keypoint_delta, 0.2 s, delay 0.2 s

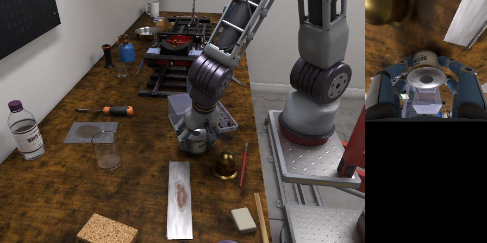R 39 515 650, -9 95 29, -96 0 -28, 47, tips 19 -32 146, 18 31 146, -18 31 146, -18 -32 146. Camera 550, 0 57 82, 100 0 0

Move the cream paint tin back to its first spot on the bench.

R500500500495501499504501501t500500500i500500500m500500500
